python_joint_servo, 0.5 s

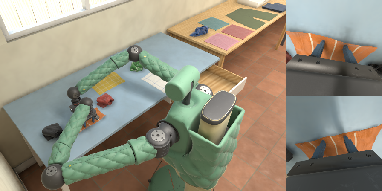R joints 111 -3 -115 79 -55 71 78, 730 276 815, -14 2 -99, -13 -99 0, 59. L joints 91 64 -89 127 84 -86 55, 639 287 815, 14 -2 -99, 13 99 0, 59. Torso joints 460. Base. Camera -353 895 2031, 48 -58 -66, -78 -63 -1
right.servo_j([1.930, -0.059, -2.007, 1.380, -0.964, 1.245, 1.359])
right.gripper.move(0.059)
left.servo_j([1.596, 1.121, -1.560, 2.215, 1.474, -1.507, 0.963])
left.gripper.move(0.059)
torso.move(0.460)
base.move(0.000, 0.000, 0.000)

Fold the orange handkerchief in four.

right.servo_j([1.924, -0.062, -2.011, 1.377, -0.967, 1.242, 1.359])
left.servo_j([1.589, 1.120, -1.562, 2.209, 1.469, -1.503, 0.959])
